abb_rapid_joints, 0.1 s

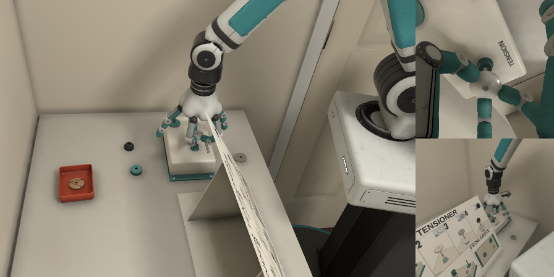R joints 1 23 121 0 35 -114, 501 -3 877, 0 0 -100, -39 92 0, 29, tips 0 -22 132, 89 -29 145, 14 19 131, -13 17 131, -89 -29 145. Torso joints 660. Base. Camera 485 765 1550, -1 -75 -66, -99 -9 12
MoveAbsJ [0.5,23.1,121.5,0.2,35.4,-113.9], vmax, fine, tool0;
g_MoveTo 29.0;
Set_thumb [0.0,-22.5,131.6];
Set_index [88.8,-28.9,145.1];
Set_middle [13.8,18.9,131.2];
Set_ring [-12.9,17.5,131.1];
Set_little [-89.4,-29.2,145.1];
Set_torso [659.9];
Set_base [0.0,0.0,0.0];

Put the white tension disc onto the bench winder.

MoveAbsJ [0.5,23.7,121.5,0.2,34.8,-113.9], vmax, fine, tool0;
g_MoveTo 13.8;
Set_thumb [0.0,-9.7,122.1];
Set_index [88.9,-28.8,145.0];
Set_middle [6.9,8.3,124.2];
Set_ring [-6.2,7.7,124.0];
Set_little [-89.9,-29.4,144.7];
Set_base [0.0,-0.1,0.0];
